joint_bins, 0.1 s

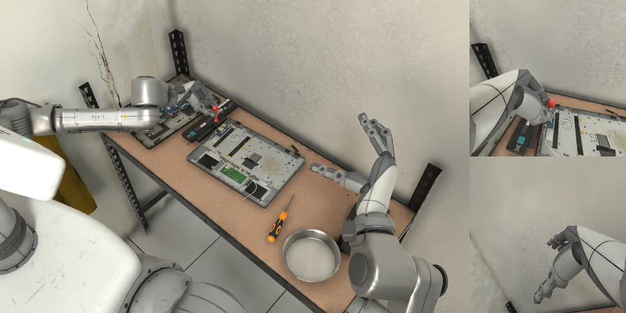R joints -11 38 31 132 -100 33 -134, 469 -318 396, 59 80 -10, 76 -51 40, 104, tips 9 -10 133, 25 112 135, 7 113 135, -11 113 131. L joints 49 46 -65 100 25 -43 104, 729 88 114, 14 -60 -79, -98 -19 -3, 1, tips 17 -38 134, 18 -63 137, 7 -48 69, -11 -36 71. Torso joints 615. Camera -41 -362 951, 57 29 -77, 40 -92 -5

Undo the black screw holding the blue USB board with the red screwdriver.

128 128 128 128 128 128 128 255 128 128 128 128 128 128 128 128 128 128 128 128 124 113 133 129 108 89 151 0 128 128 128 128 128 128 128 128 128 128 128 128 128
